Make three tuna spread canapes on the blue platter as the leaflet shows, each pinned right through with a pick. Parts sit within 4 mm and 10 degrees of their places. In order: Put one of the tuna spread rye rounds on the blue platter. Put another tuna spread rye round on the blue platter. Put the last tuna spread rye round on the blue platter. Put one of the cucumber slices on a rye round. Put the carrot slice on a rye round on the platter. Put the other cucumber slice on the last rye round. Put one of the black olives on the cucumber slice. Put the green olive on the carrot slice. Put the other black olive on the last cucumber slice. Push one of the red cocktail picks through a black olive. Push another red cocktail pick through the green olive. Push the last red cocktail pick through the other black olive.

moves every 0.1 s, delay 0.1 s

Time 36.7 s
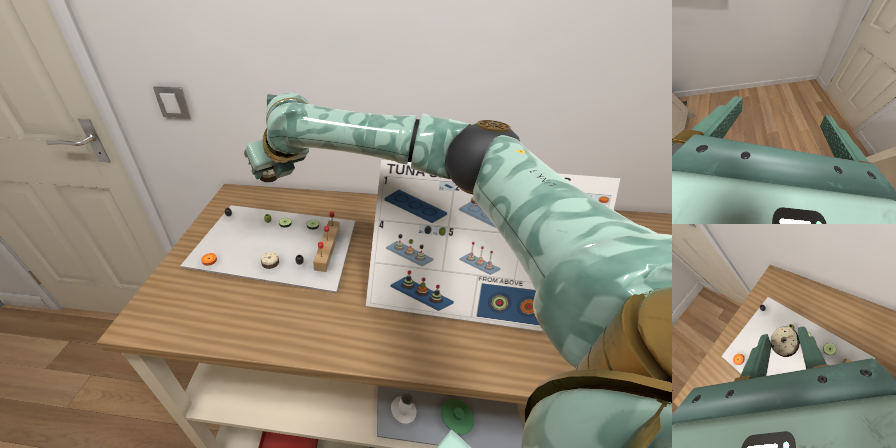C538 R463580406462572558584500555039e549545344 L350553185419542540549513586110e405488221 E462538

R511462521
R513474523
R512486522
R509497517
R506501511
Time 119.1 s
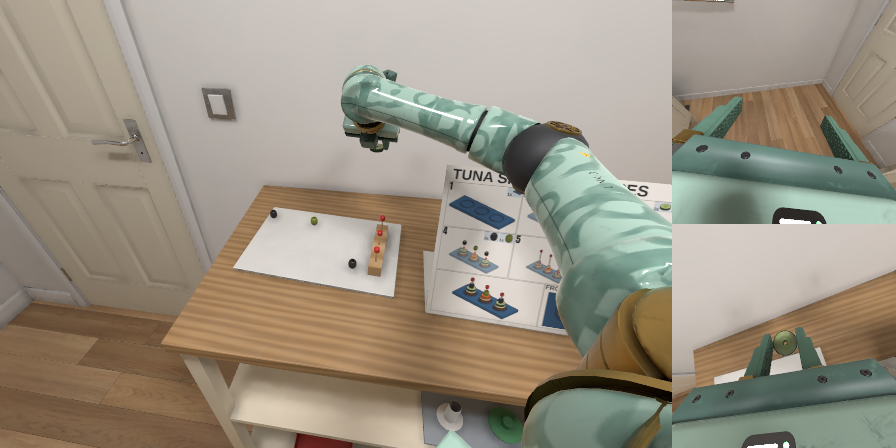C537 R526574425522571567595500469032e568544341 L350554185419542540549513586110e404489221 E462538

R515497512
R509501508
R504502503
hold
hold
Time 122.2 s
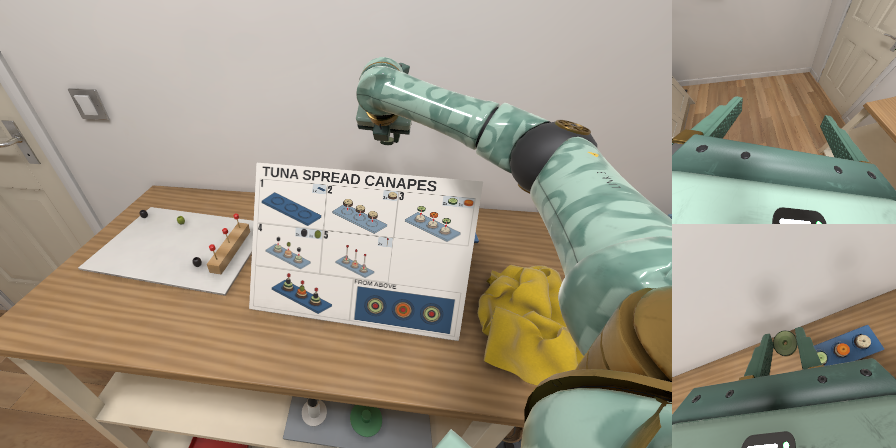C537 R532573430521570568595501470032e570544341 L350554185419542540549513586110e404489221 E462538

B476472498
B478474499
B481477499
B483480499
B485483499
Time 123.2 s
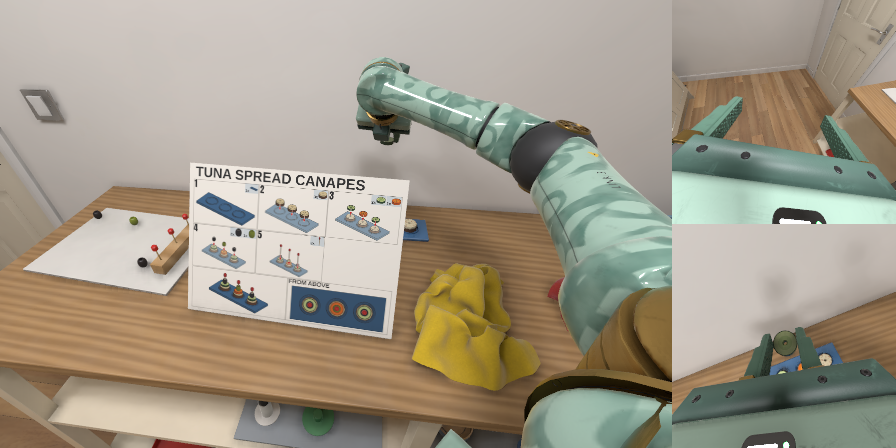C538 R532573430521571568595501470032e569544341 L350554185419542540549513586110e404489220 E462538

hold
R500499500
hold
hold
hold
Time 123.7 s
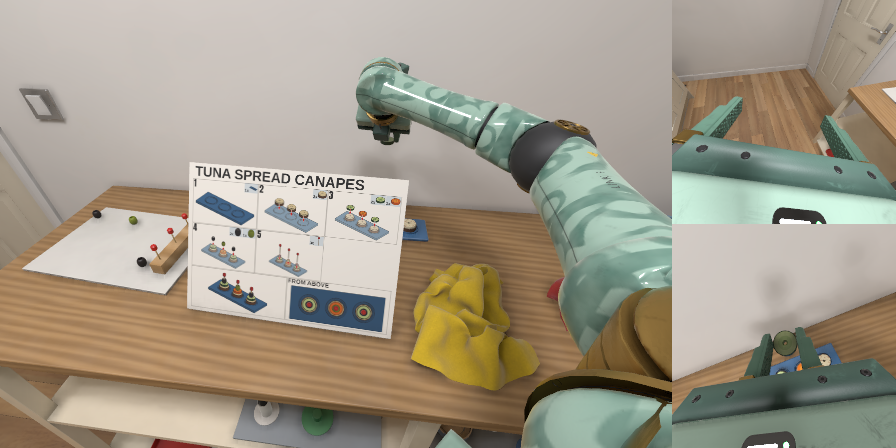C538 R532573430522570568595500470032e570544341 L350554185419542540549513586110e404489221 E462538

R505497499500499500500
R510495499500498500500
R517496494500496500500
R522500487500494500500
R525509479500491500500
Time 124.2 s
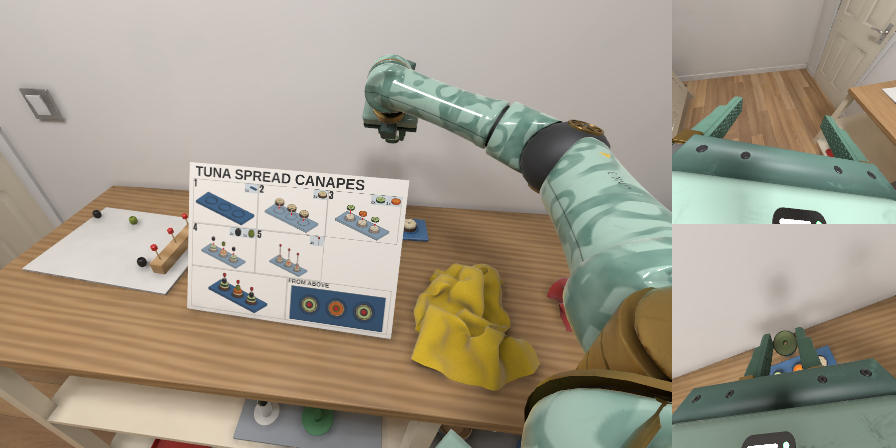C538 R536572429520570568596500473032e575543339 L350554185419543540549513586110e404489221 E462538

R524517474499488500500
R522526472499486501500
R519533473499484501500
R515538476499484500500
R510542481499485500500
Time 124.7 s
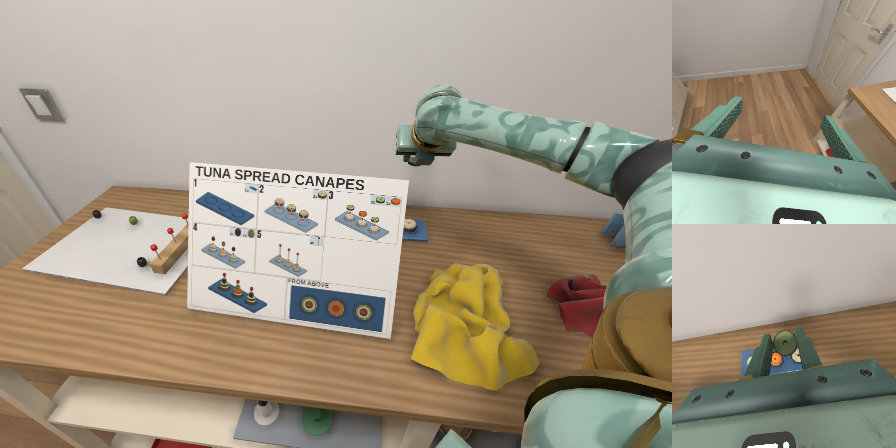C538 R548582416504570571600500495032e598544326 L350554185419542540549513586110e404489221 E462538

R506546487499487500500
R503547492499490500500
R502546496500495500500
R500543498
R500536499500499500500
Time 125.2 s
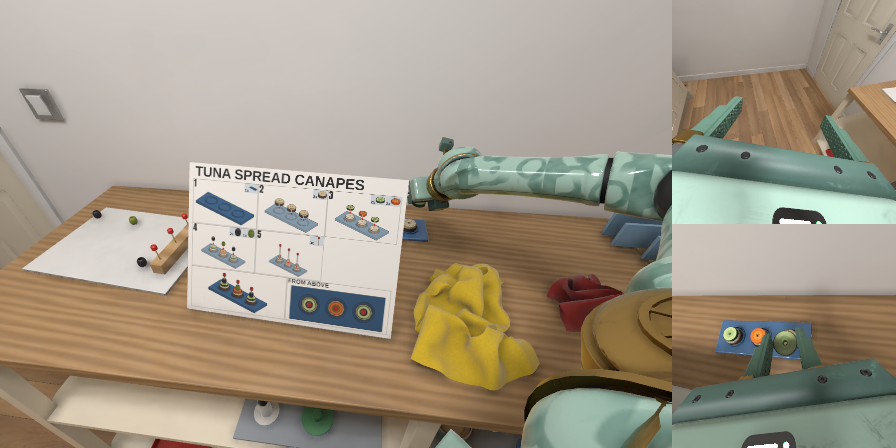C538 R551604410490571570599500515032e603545321 L350554185419542540549513586110e404489221 E462538

R500528499
R500519499
R501512499
R500506499
hold
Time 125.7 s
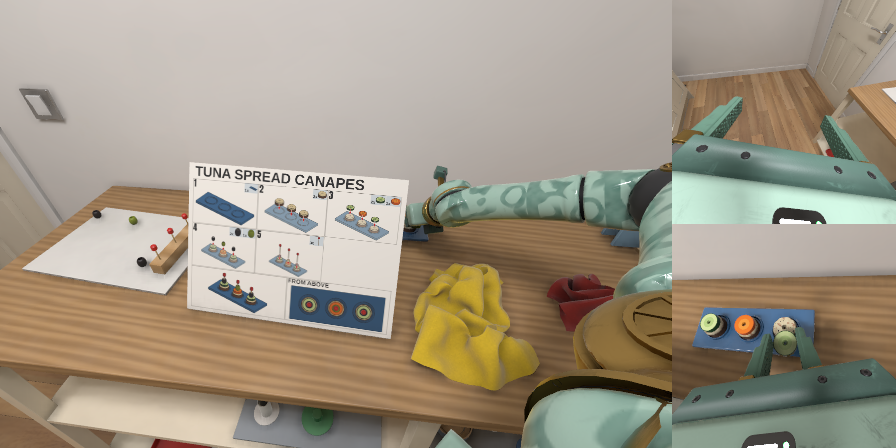C538 R551621410489571570599500516032e600549323 L350554185419542540549513586110e404489221 E462538

hold
hold
R499500507
R498501514
R498503517
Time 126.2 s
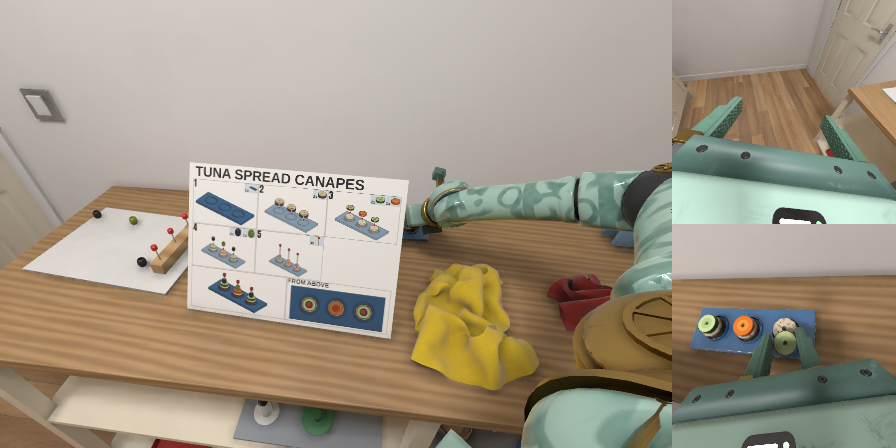C537 R551621412489571570599500516032e599550324 L350554185419542540549513586110e404489221 E462538

R498505516
R499506511
R500507505
R500505502
R500502500500500500511
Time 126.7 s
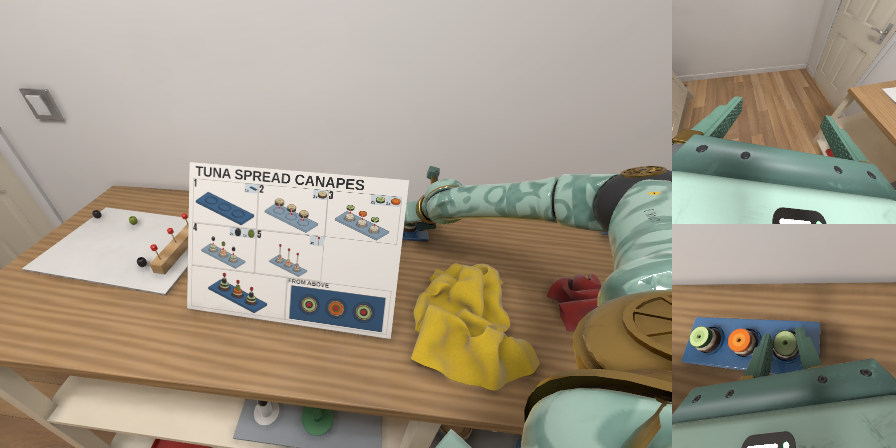C538 R550625418489571570599500516032e595553328 L350554185419542540549513586110e404489221 E462538

hold
hold
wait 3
R500494500
R500488500
R500481500
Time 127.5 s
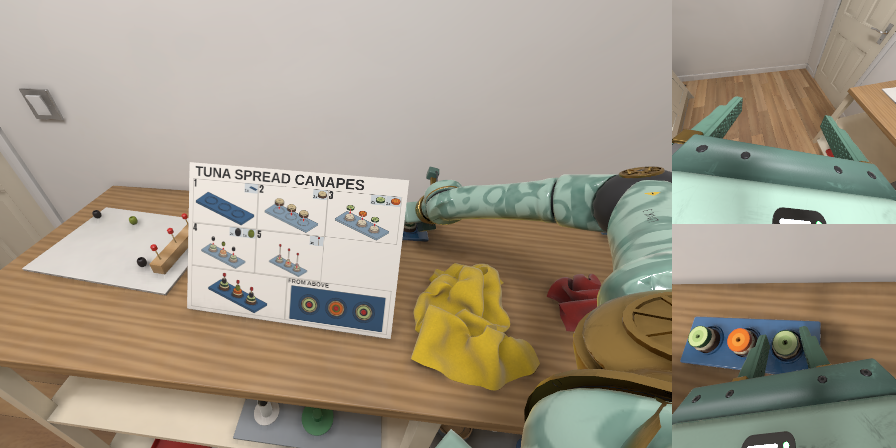C538 R550624418489571570599500515043e594553328 L350554185419542540549513586110e404489221 E462538

R499474500
R498465501
R497459501500499500493
R494456501500497500500
R491456502500496500500
